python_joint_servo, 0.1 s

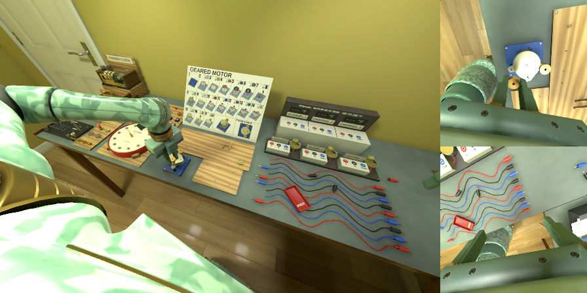R joints 96 57 -76 90 135 -129 80, 518 -355 233, 0 0 -100, 0 -100 0, 110. L joints 107 82 -117 128 106 -89 153, 350 364 88, 0 0 -100, 98 -18 0, 20. Torso joints 307. Base. Camera 146 39 533, 58 33 -74, 49 -87 0
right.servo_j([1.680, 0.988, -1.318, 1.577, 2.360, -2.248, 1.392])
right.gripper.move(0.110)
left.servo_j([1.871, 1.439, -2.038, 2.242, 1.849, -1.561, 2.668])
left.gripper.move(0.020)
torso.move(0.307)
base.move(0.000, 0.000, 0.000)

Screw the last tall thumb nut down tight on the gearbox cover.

right.servo_j([1.681, 0.988, -1.319, 1.579, 2.359, -2.248, 1.394])
left.servo_j([1.835, 1.465, -2.051, 2.240, 1.790, -1.514, 2.724])
left.gripper.move(0.000)
